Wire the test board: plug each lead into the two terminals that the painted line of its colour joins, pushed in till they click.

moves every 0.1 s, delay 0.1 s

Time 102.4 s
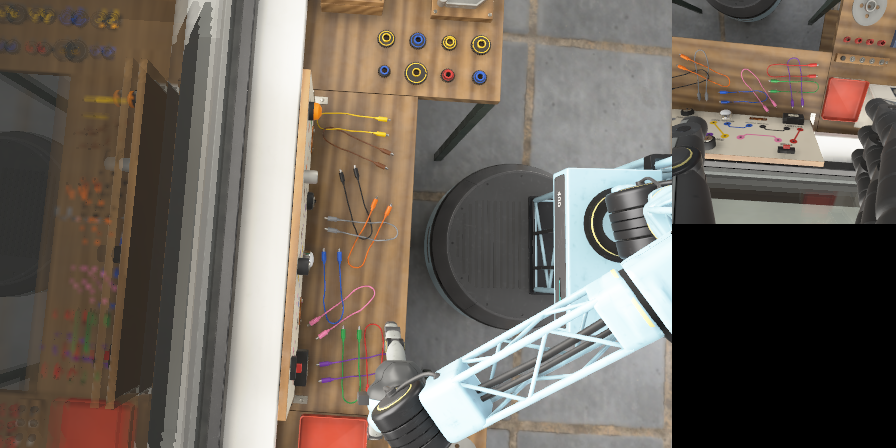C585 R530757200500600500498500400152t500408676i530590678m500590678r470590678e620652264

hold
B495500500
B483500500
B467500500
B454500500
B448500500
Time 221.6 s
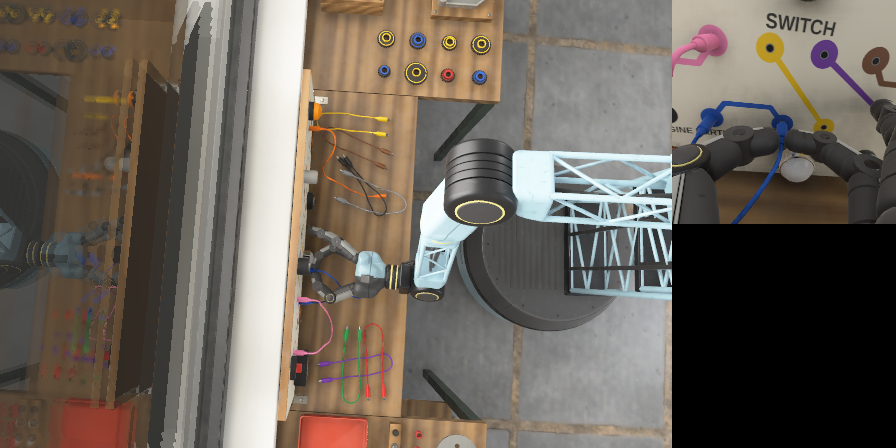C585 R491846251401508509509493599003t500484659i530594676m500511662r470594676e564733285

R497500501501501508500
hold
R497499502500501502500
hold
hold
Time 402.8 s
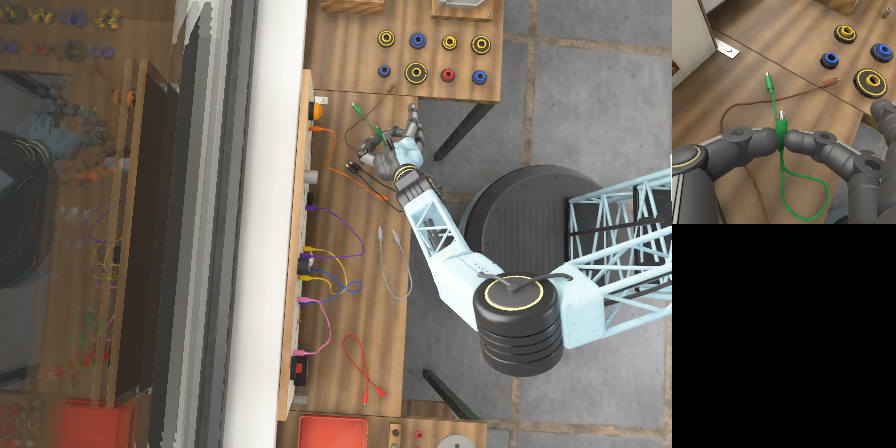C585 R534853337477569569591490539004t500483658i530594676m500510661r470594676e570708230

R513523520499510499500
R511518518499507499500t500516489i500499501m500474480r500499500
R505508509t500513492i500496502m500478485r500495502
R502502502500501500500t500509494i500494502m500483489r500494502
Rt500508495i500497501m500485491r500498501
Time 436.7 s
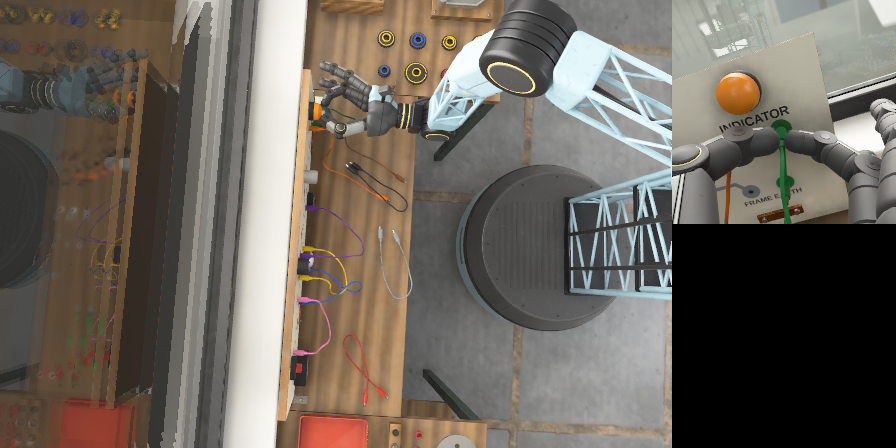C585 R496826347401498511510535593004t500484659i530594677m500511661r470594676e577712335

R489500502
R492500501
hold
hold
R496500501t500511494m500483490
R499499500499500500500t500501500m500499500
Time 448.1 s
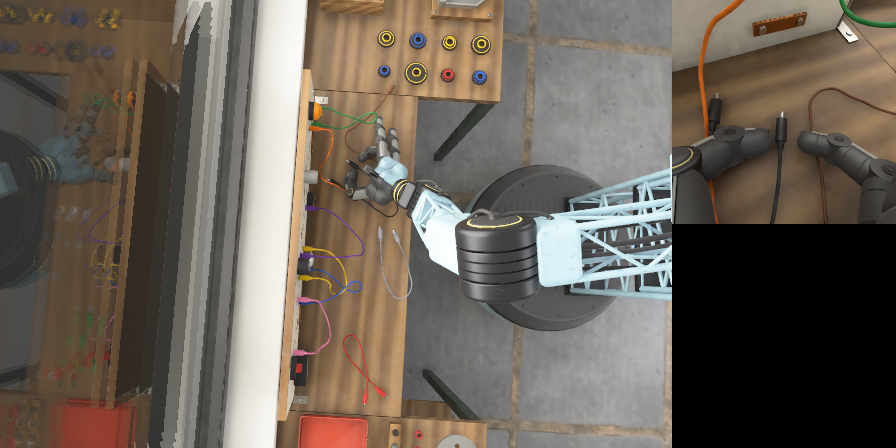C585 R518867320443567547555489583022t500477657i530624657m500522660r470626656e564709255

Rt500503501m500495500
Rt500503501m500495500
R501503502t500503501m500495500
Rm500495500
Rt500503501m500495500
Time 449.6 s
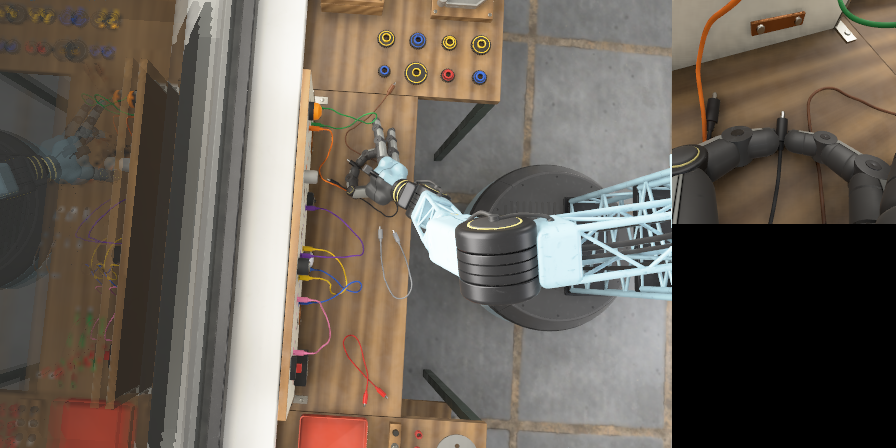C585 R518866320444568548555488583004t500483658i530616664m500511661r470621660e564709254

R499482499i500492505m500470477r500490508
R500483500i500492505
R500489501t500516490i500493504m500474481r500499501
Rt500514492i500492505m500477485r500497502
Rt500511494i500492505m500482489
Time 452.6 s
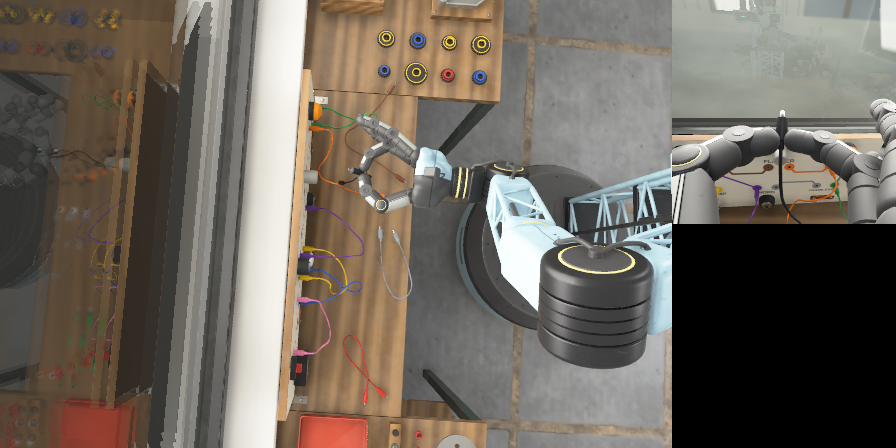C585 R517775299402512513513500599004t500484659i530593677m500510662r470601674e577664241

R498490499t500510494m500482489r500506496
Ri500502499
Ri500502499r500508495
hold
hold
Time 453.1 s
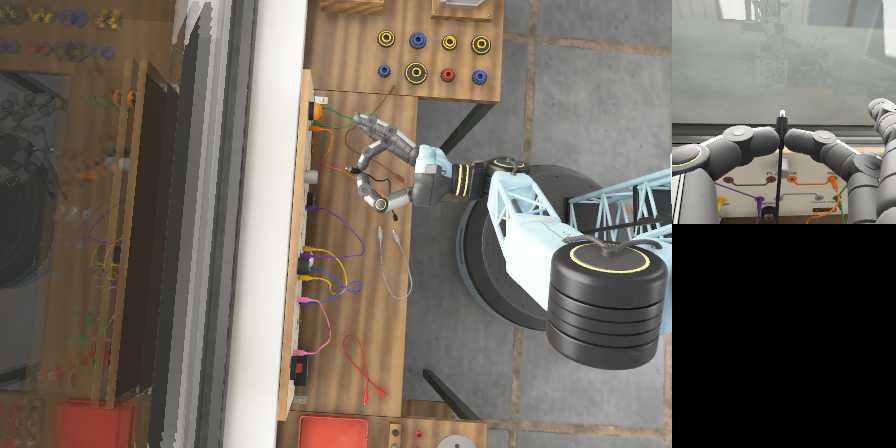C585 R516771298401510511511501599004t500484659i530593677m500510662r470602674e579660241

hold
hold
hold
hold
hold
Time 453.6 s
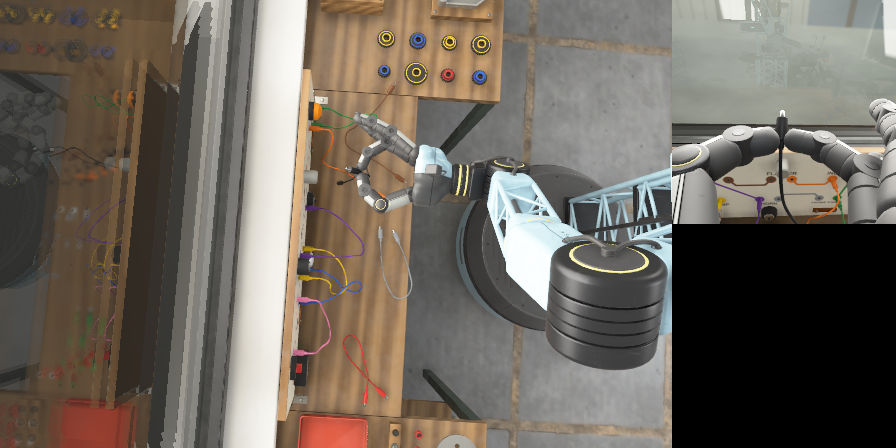C585 R516771298401510511511501599004t500484659i530593677m500510662r470604673e579660241

hold
hold
hold
hold
hold
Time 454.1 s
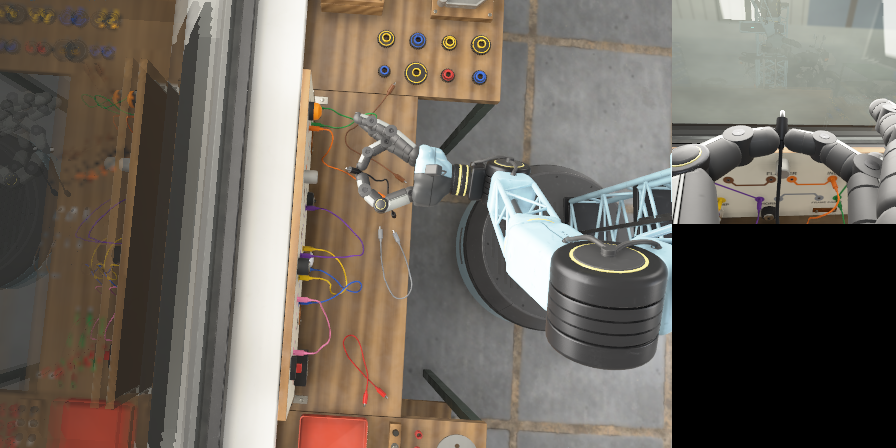C585 R516771299401510511511501599004t500484659i530593677m500510662r470604673e579660241

hold
hold
hold
hold
hold
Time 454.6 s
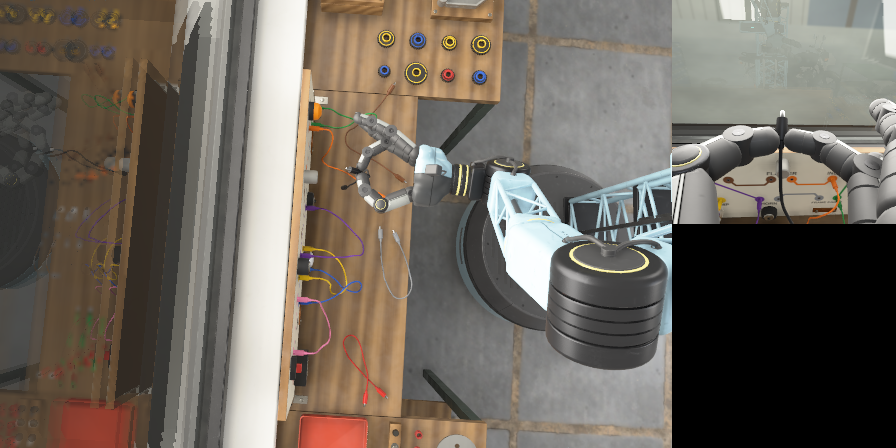C585 R516771299401510511511501599004t500484659i530593677m500510662r470604673e579660241

hold
hold
hold
hold
hold
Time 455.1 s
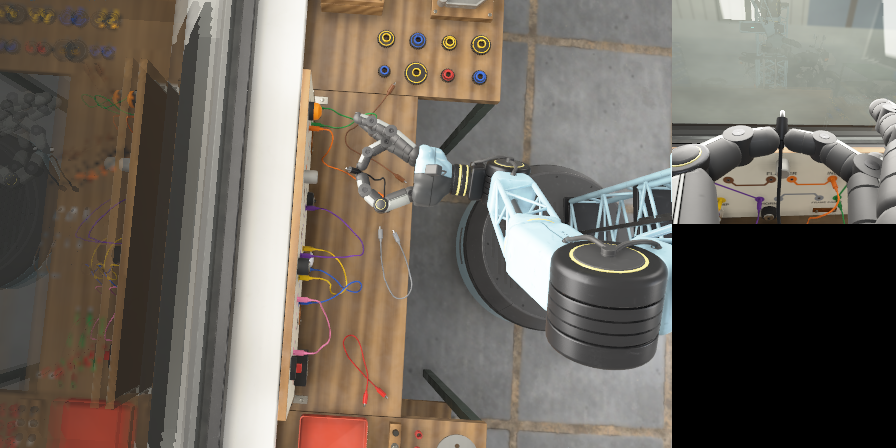C585 R516771298401510511511501599004t500483659i530593677m500510662r470604673e579660241

hold
hold
hold
hold
hold
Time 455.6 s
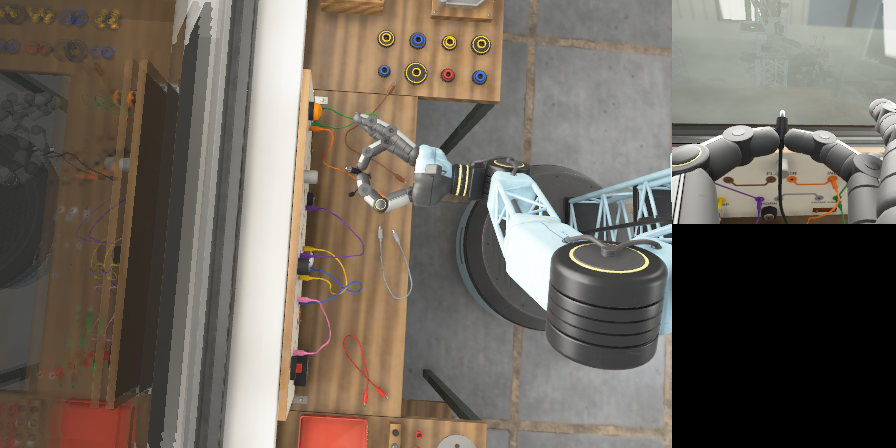C585 R516771298401510511511501599004t500484659i530593677m500510662r470604673e579660241

hold
hold
hold
hold
hold
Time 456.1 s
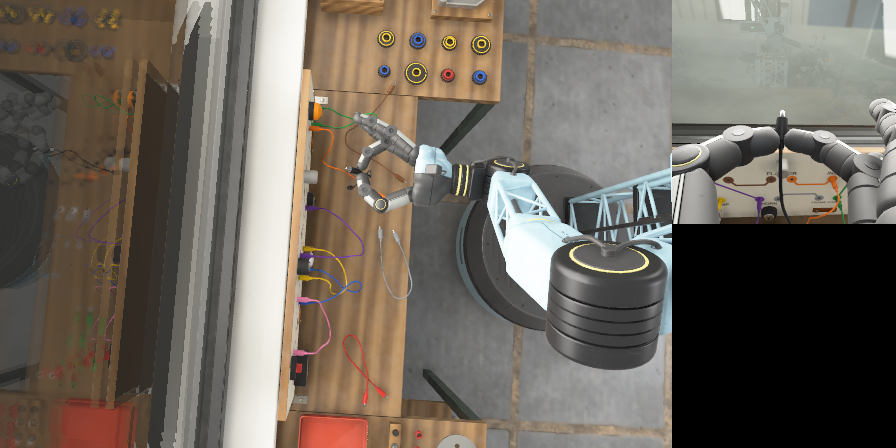C585 R516771298401510511511501599004t500484659i530593677m500510662r470604673e579660241

hold
hold
hold
hold
hold
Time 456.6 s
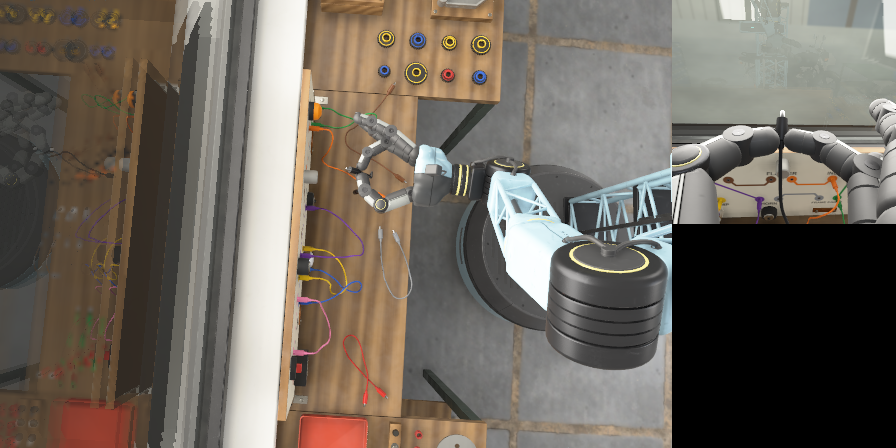C585 R516771298401510511511501599004t500483659i530593677m500510662r470604673e579660241

hold
hold
hold
hold
hold
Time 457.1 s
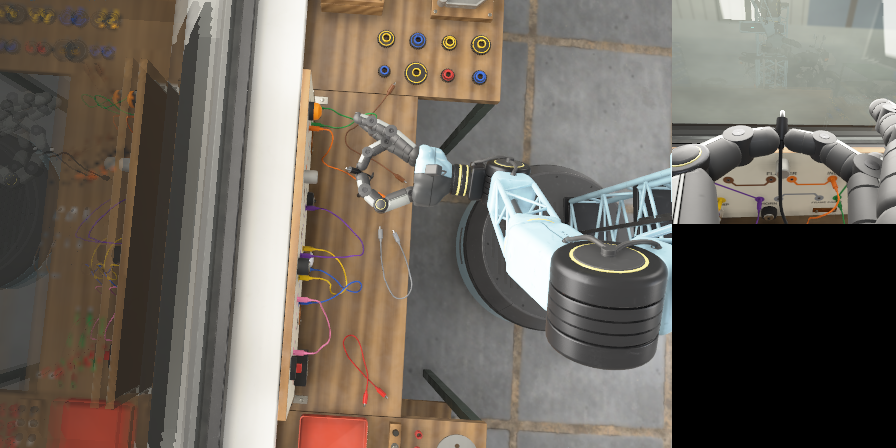C585 R516771299401510511511501599004t500483659i530593677m500510662r470604673e579660241

hold
hold
hold
hold
hold
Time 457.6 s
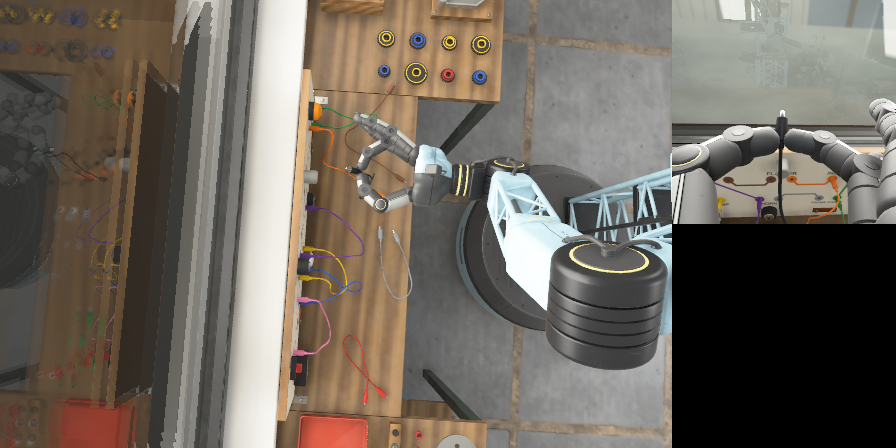C585 R516771299401510511511501599004t500483659i530593677m500510662r470604673e579660241

hold
hold
hold
hold
hold
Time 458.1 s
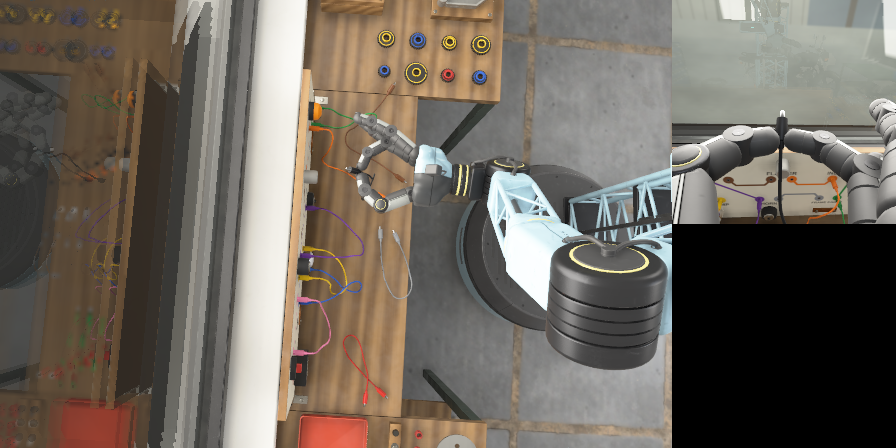C585 R516771299401510511511501599004t500484659i530593677m500510662r470604673e579660241

hold
hold
hold
hold
hold
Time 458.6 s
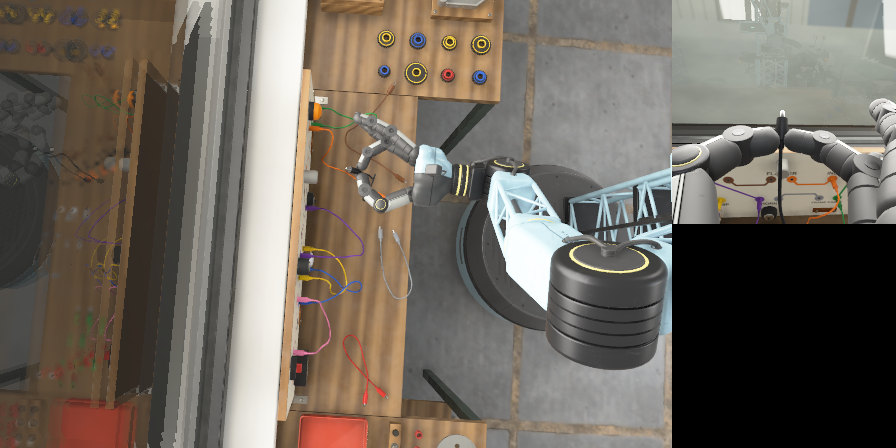C585 R516771299401510511511501599004t500484659i530593677m500510662r470604673e579660241

hold
hold
hold
hold
hold
R504500493500500499500
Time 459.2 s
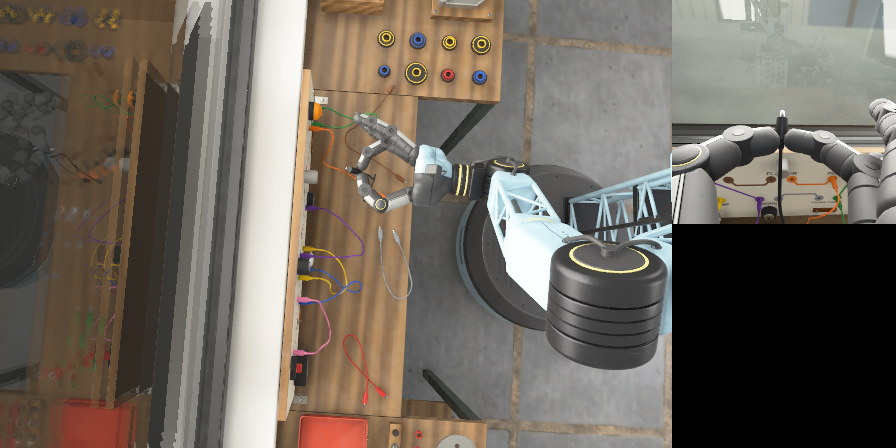C585 R516771299401510511511501599004t500483659i530593677m500510662r470604673e579660241

R507500485500500498500
R508500477500500498500
R506500473500499498500e510492482
R502500472500500498500e512492479
R500500470
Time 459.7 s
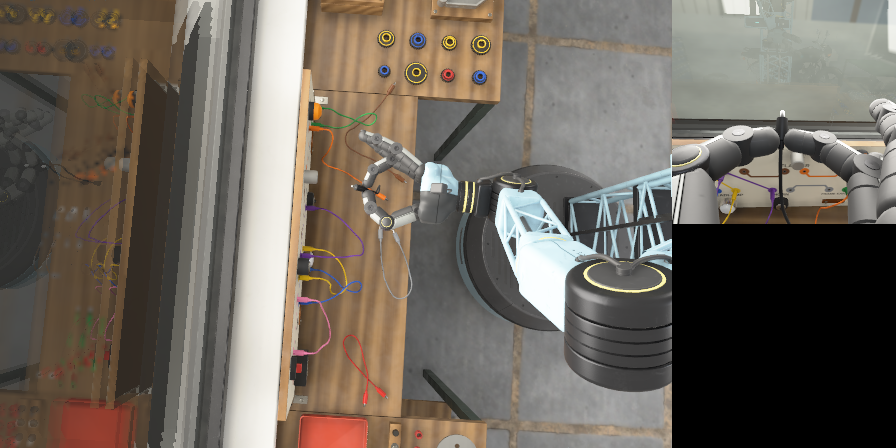C585 R519771289401513510510500599004t500484659i530593677m500510662r470604673e582657236

R501500463500500498500
R502501456500499497500e518488476
R501502450e519489472
R498503447500500498500e520493472
R495503452e518494476
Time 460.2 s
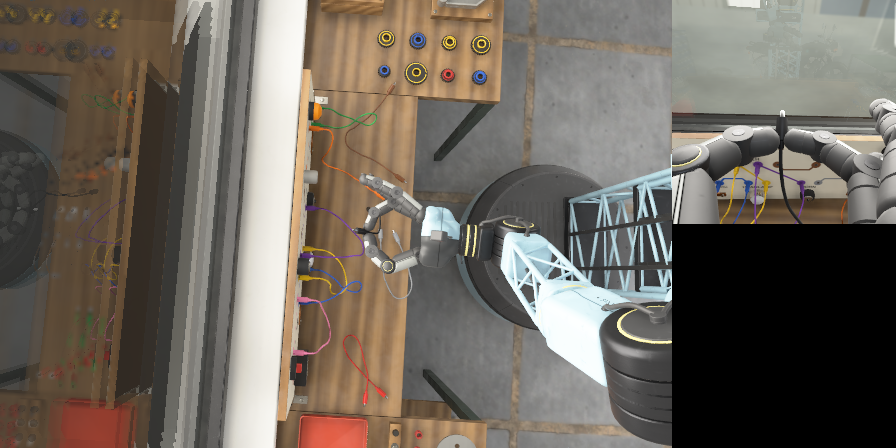C585 R519772266402516510510500599004t500484659i530593677m500510662r470604673e590652224

R494502459e515495480
R494502466
R494502470
R493505472
R493510475
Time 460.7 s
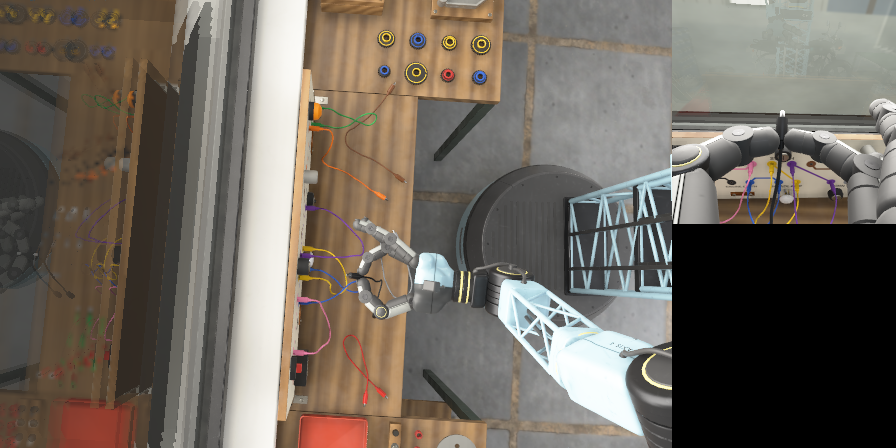C585 R516774246402517511511500599004t500483659i530593677m500510662r470604673e598650214

R494520478500499499500e498517486
R495529481500499497500e495523486
R496529481500500496500
R496524476499500495500t500511493i500501499m500481487
R497519471499500494500t500513492m500478485
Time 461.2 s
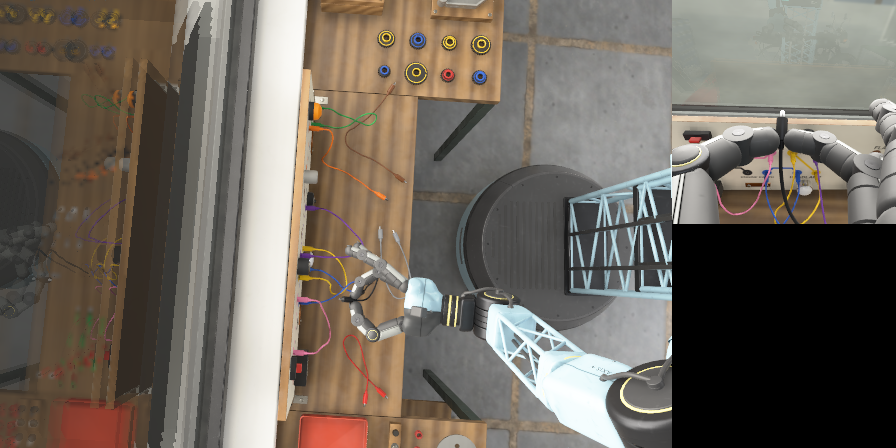C585 R513786235403521510510499599004t500484659i530593677m500510662r470604673e597658207

R497516468499500493500t500515491m500476483
R498520465499500492500t500517489m500473480
R498526466499500491500t500515491i500500501m500476483r500503498e505506490
R497530467499500490500t500517489m500473480e503510490
R496532468499500490500t500518488m500470478e500511492
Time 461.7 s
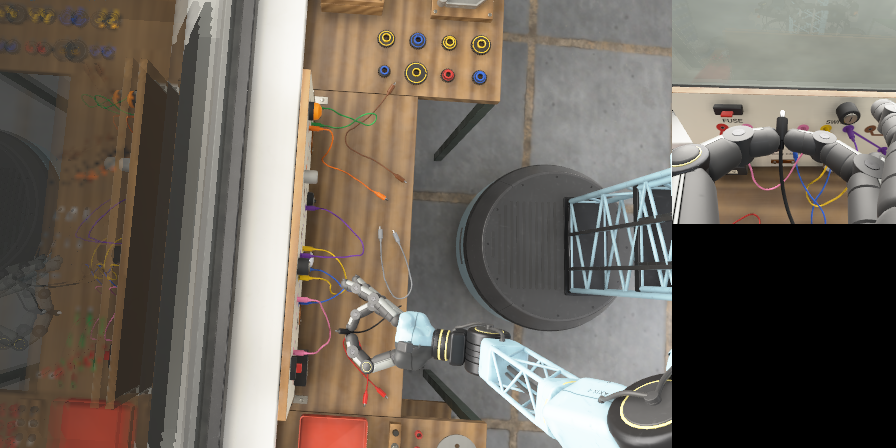C585 R512798217407534510511500599004t500484659i530595676m500510662r470604673e599661203

R495534470500500490500t500520486m500468475e498515492
R495538473501499490500e496518493
R493541475501499489500i500500499e494522494
R492542477501500489500
R490543479502501488500
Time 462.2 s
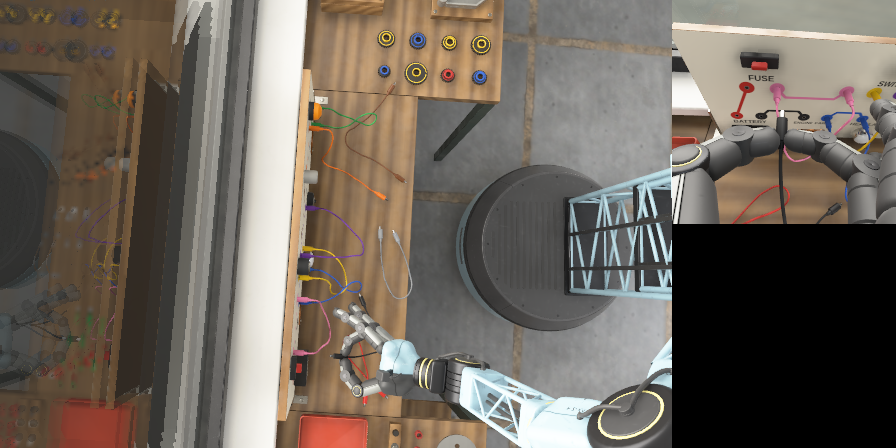C585 R509818202414550511510497599004t500484659i530594677m500510662r470604673e598670198

R488543482503502488500
R484539487503504488500
R481535492503505488500
R478529496503506490500
R475524498502505491500
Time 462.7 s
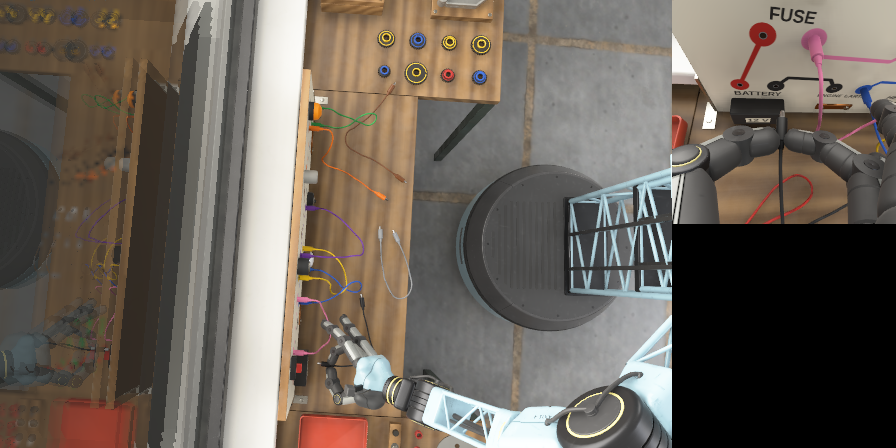C585 R501840195427566519516488598004t500484659i530594676m500510662r470604673e595686194

R475516499501503494500
R477508502e492514507
R486502502500501499500
R495499500500500500500t500519488i500499501m500471478
Rt500517490m500473481
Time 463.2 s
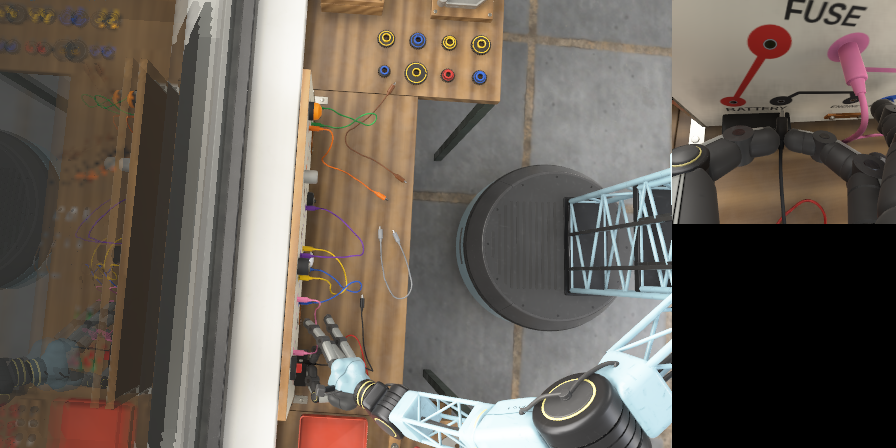C585 R490846195433571524520485597004t500484659i530594676m500510662r470604673e591697197

Rt500513492i500497502m500478486r500501499
Rt500511493m500482488r500502499
Ri500499500r500503498
R498500500i500501499
R494500501
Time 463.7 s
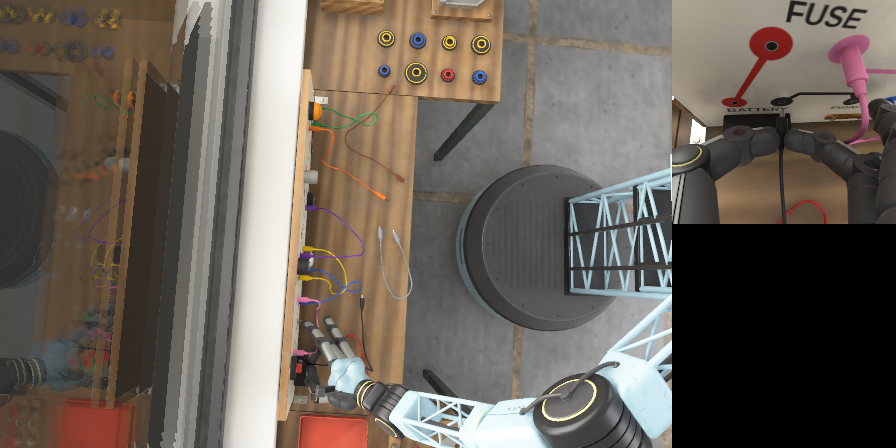C585 R490846195433570524519485597003t500484659i530592678m500510662r470604673e591697197

R491500501
R492499501
R496498501500500502500
R498498501501498507500t500512493i500501500m500480487r500504497
R499500502502497511500t500514492m500477485
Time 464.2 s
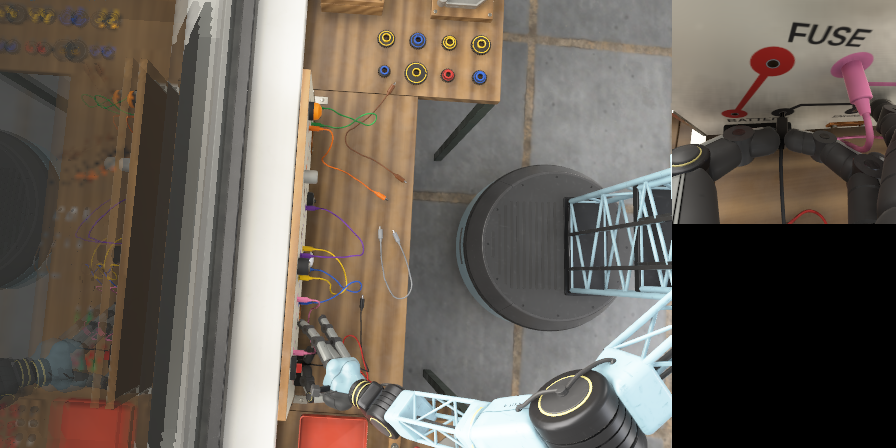C585 R487845195431569524519486597004t500484659i530593677m500510662r470604673e590698198

R500501502503496513500
R500501501503496515500t500512493i500499500m500480487r500504497
R500501501502496515500t500513492m500479486
R500501501502496515500t500515491i500501500m500476484e513527484
R500501502502496516500t500513492i500501500m500479486
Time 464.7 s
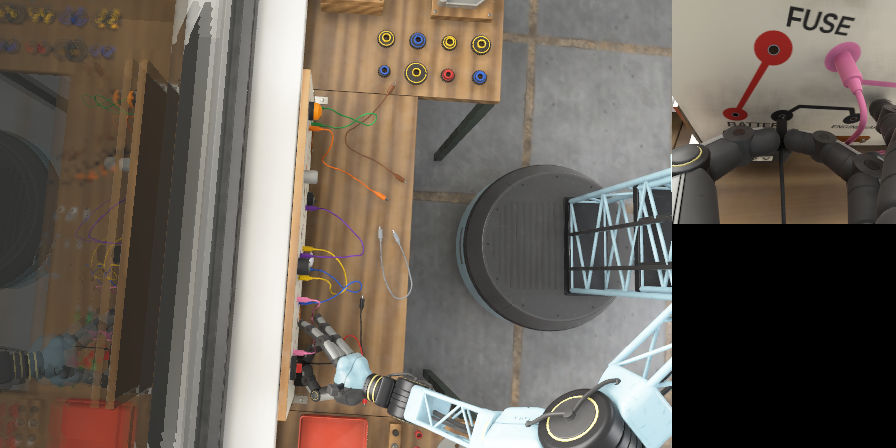C585 R488845195416550521516486598003t500484659i530593677m500510662r470601674e596706189

R500501502502495516500t500515491m500476484
R500501502502495516500i500499500m500476483
R499501502502496516500m500476484
R499501501502497516500t500517489m500473481
R499502501502497516500t500518488i500501500m500471478
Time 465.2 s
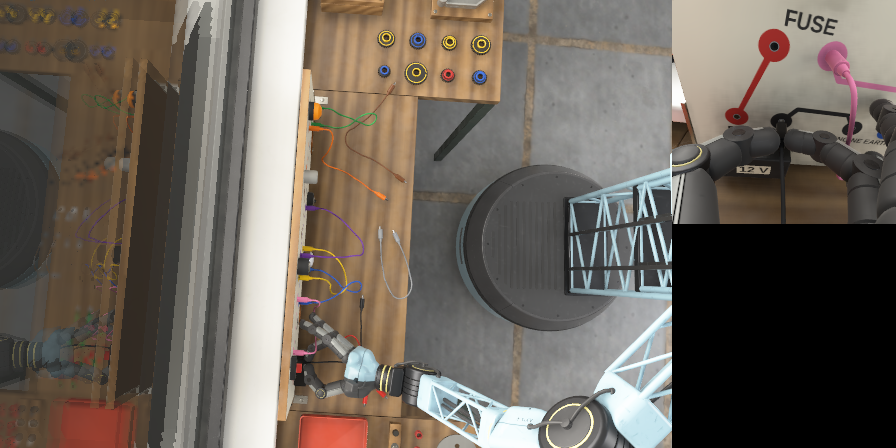C585 R488845196404524515512487598003t500484659i530593677m500510662r470601675e602722184

R498502502502497516500t500520487m500468476r500507496
R498501502502497515500t500521486m500467475
R498501501502498513500
R498501501501499511500
hold
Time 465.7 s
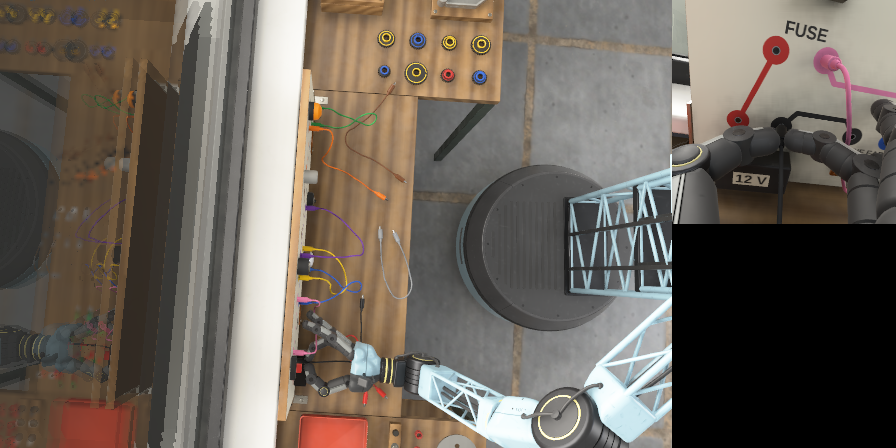C585 R488846196401499511511486598003t500484659i530595677m500510662r470606671e606740184

hold
hold
hold
R494499502
R491499503501500500500
R489499504
